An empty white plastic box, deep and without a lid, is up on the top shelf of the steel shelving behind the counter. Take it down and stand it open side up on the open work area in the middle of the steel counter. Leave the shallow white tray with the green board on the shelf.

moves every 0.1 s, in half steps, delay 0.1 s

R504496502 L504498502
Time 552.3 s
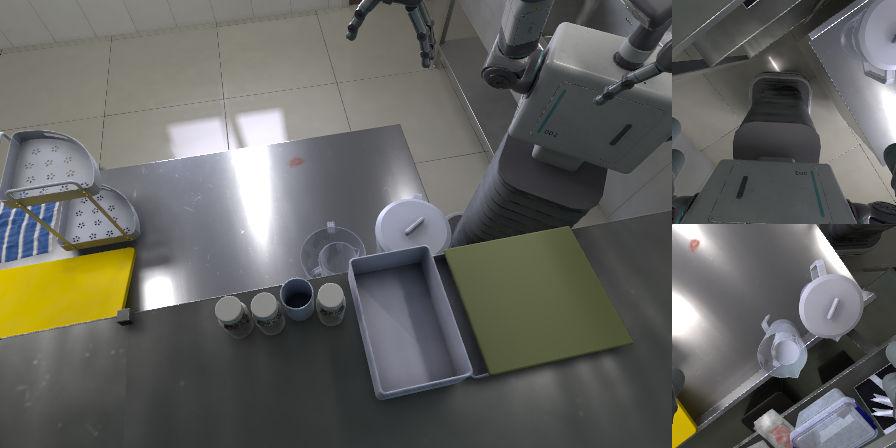C561 R524622411500600500590500456126t500425646i512574647m488574647e598609453 L636633381500600500410500544126t500575645i512426647m488426647e723611388

R504498497499496502500t500506500i500494500m500494500
R505500491498492504500t500512500i500489500m500489500
R505502482497484505500t500511500i500489500m500489500e510504482
R504504472494478506500t500509499i500490499m500490499e513506473
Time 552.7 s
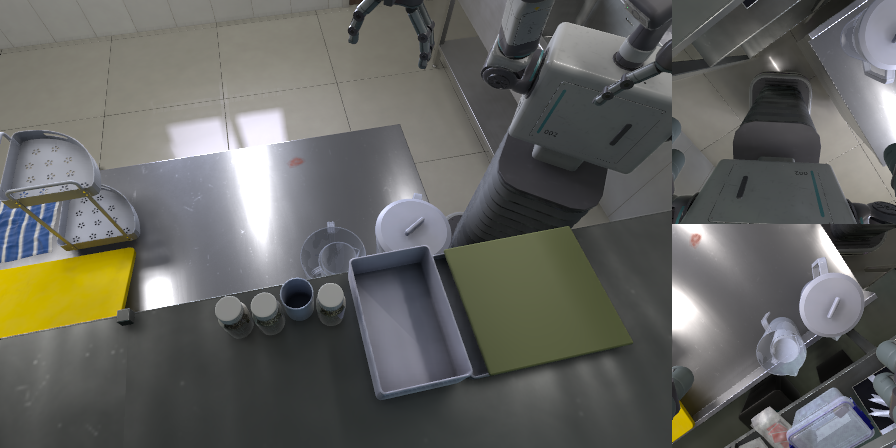C561 R524623410499600499592501460115t500434646i512565647m488565647e598609453 L636633381500600500410500544126t500575645i512426647m488426647e723611388

R503506465493472508500t500507500i500489500m500489500e515508472
R503508461493468510500t500506500i500489500m500489500e512504482
R502508458493464510500t500506500i500488500m500488500e512506486
R502508458492464511500t500506500i500489500m500489500e512506482
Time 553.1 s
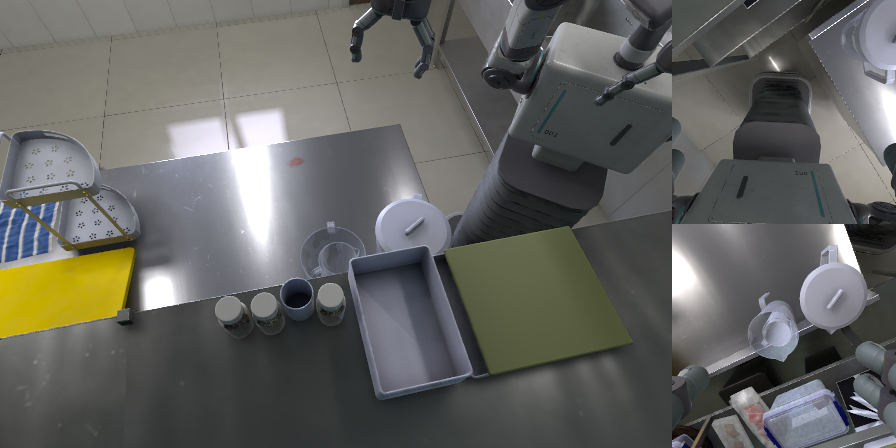C561 R524625402494600494598505480093t500442646i512553647m488553647e601610448 L636633380500600500410500544126t500575645i512426647m488426647e723611388

R500510459492464511500t500507500i500489500m500489500e512504482
R500510457492464511500t500508500i500488500m500488500
R502508458493464510500t500509500i500495500m500495500
R502508458493464510500t500509500i500495500m500495500e506506485
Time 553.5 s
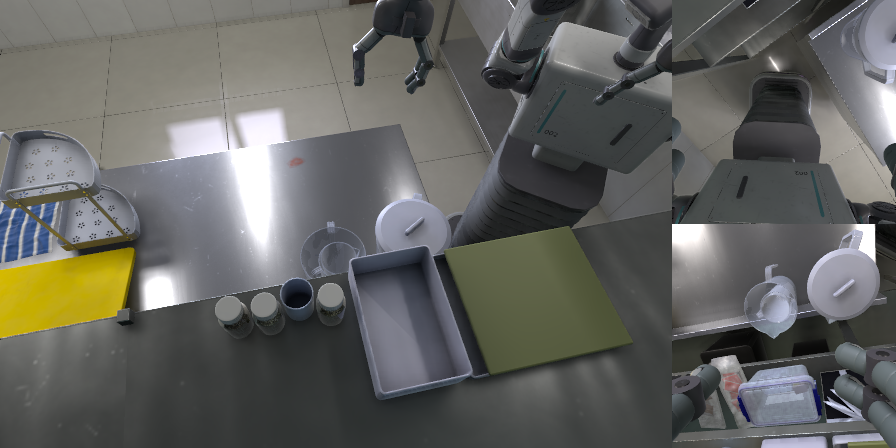C561 R523627393489598486599512506071t500451646i512539647m488539647e604611445 L636633381500600500410500544126t500575645i512426647m488426647e723611388

R500510459490464510500t500509500i500497500m500497500e505508482
R500510459490464510500t500509500e502504492
R502510458493464510500t500501500i500496500m500496500e498504495
R501508460493464510500t500506499i500492499m500492499e499506486
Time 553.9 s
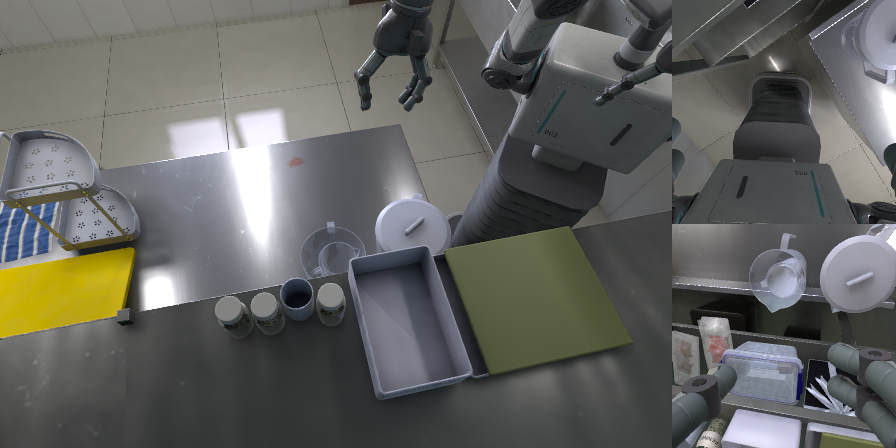C561 R522630383487596477593520531058t500461646i512536647m488536647e605612443 L636633380500600500410500544126t500575645i512426647m488426647e723611388

R501510460492464511500t500502500i500499500m500499500e498508483
R500508459492466511500t500509499i500496499m500496499e496508486
R500508457492466511500t500501500i500503500m500503500e493510483
R500508459491464509500t500499500i500503500m500503500e491510484
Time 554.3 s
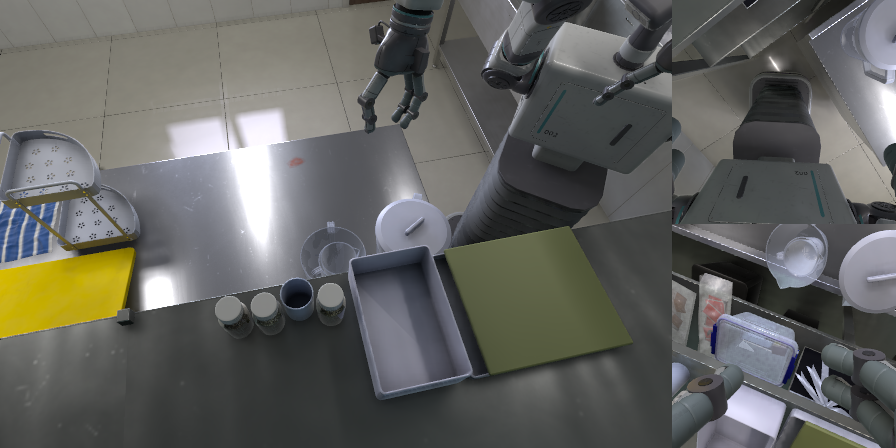C561 R522632374487594469580529552048t500466645i512532646m488532646e605613441 L636633381500600500410500544126t500575645i512426647m488426647e723611388

R501510460491464509500e488510484
R499510461492464511500e487512482
R499510461492466511500e484512483
R500510457493464510500e481514481
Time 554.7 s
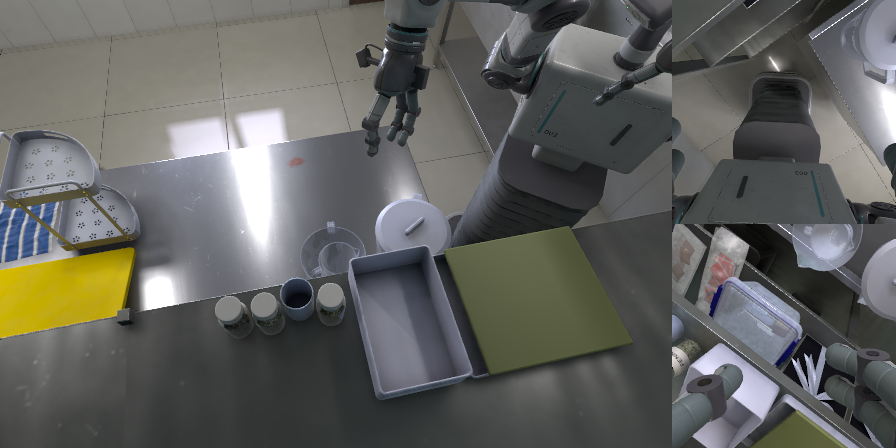C561 R521635365489591460562537569053t500464645i512535646m488535646e603615437 L636633381500600500410500544126t500575645i512426647m488426647e723611388

R500508457493464510500e479516480
R500510459492464511500e476516480
R500510459490464510500e474518481
R500508459491464509500e471522478
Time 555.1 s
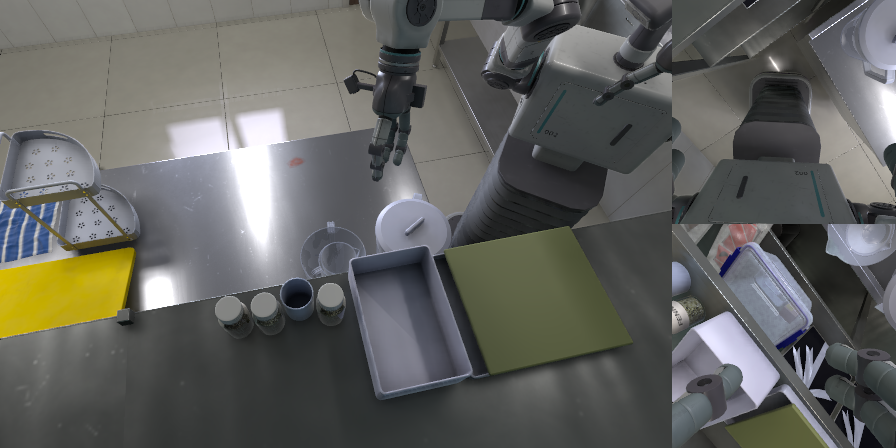C561 R520637355494588453539545580054t500464645i512535646m488535646e600618434 L636633381500600500410500544126t500575645i512426647m488426647e723611388

R500508459493466510500e468522480
R498510458492464511500e462522486
R500510459490464510500
R500508457491464509500
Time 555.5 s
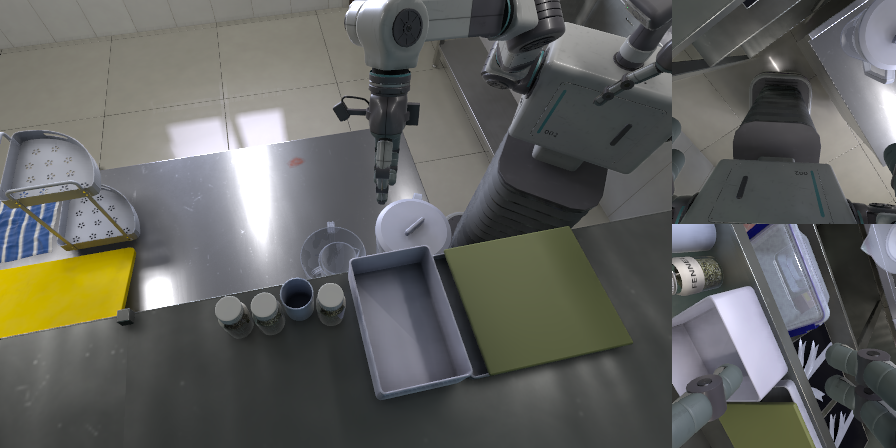C561 R519640346501585448514552584054t500464645i512535646m488535646e593622430 L636633381500600500410500544126t500575645i512426647m488426647e723611388

R499508461493468510500e452538479
R498508465493470510500e455540478
R503506470493474508500
R502502479495482504500
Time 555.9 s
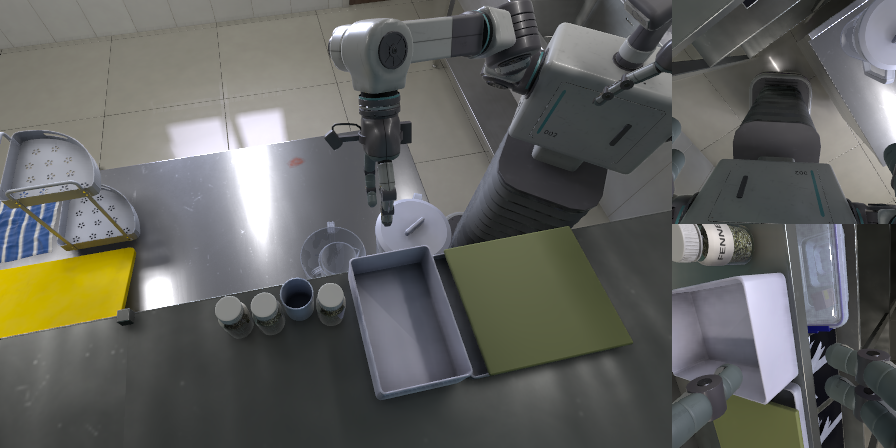C561 R518642337509583445491556582054t500464645i512535646m488535646e584628427 L636633381500600500410500544126t500575645i512426647m488426647e723611388

R504500488496490503500
hold
hold
R507496504500500500500
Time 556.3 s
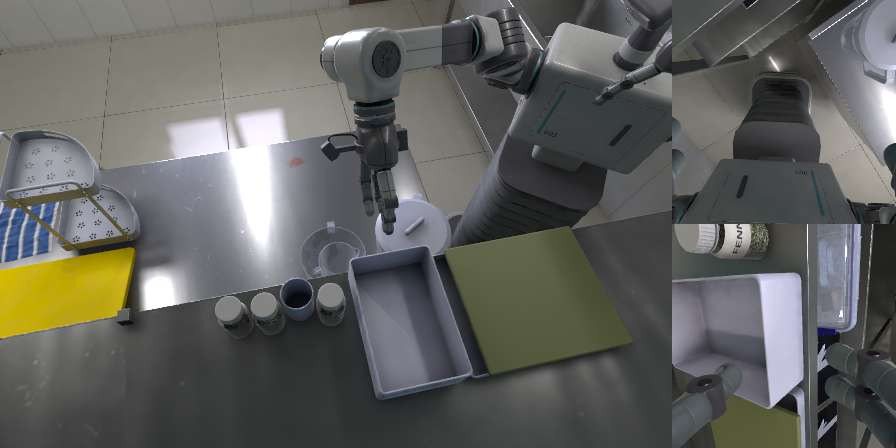C561 R518643335511582444485557580054t500464645i512535646m488535646e580632427 L636633381500600500410500544126t500575645i512426647m488426647e723611388

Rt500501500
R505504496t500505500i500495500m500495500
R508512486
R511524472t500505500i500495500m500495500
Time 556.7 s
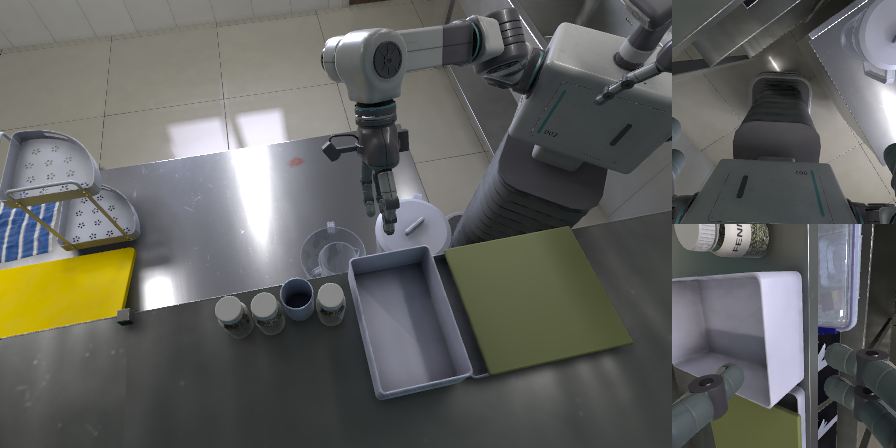C561 R518643334511582444485557580049t500466646i512533646m488533646e579632426 L636633381500600500410500544126t500575645i512426647m488426647e723611388

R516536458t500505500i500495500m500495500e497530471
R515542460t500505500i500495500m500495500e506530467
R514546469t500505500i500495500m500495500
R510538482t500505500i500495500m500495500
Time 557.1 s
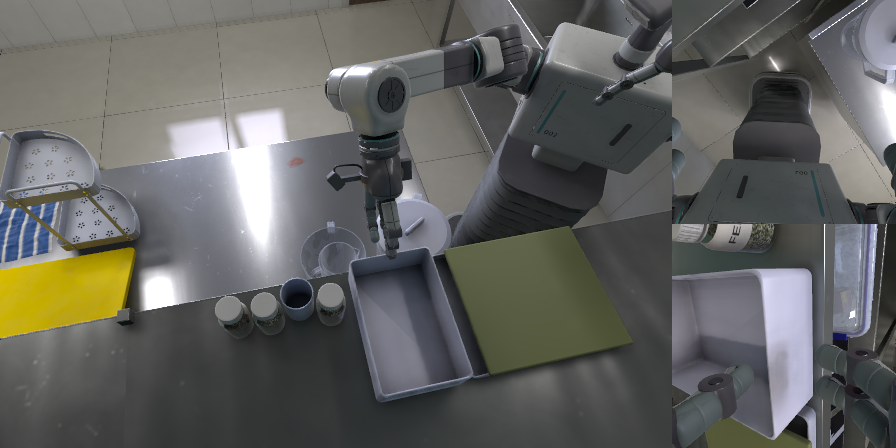C561 R520652326511582444485557581038t500472646i512527646m488527646e580636422 L636633381500600500410500544126t500575645i512426647m488426647e723611388

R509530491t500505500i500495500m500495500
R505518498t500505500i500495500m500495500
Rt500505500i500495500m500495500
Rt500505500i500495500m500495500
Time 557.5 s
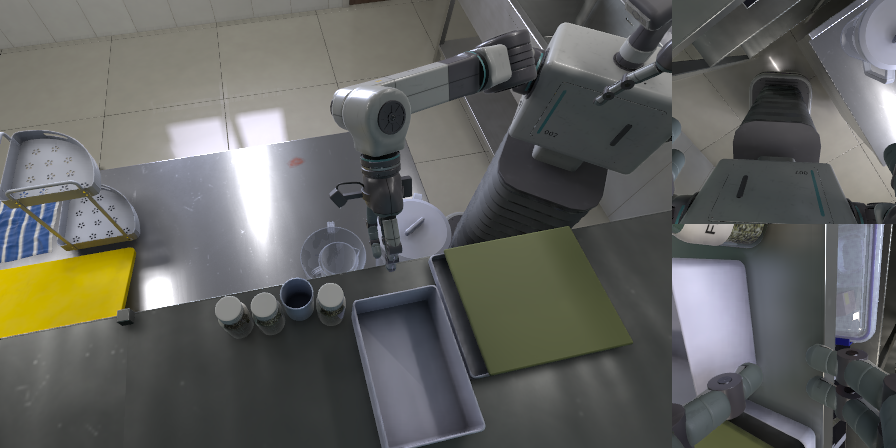C561 R521658324511582444485557580026t500478646i512522646m488522646e584637419 L636633381500600500410500544126t500575645i512426647m488426647e723611388

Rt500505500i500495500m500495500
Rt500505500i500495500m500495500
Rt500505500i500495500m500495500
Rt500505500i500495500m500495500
